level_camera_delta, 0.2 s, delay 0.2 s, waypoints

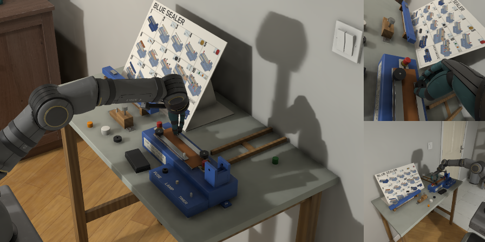R -17 930 1418, 0 100 0, 20 0 98, 17, tips 13 23 104, 18 52 105, 4 53 105. Base. Camera 1018, 0 54 84, 100 0 0

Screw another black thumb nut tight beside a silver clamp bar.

R500506500500499500485t501516495i499491497m500494498 B500500500
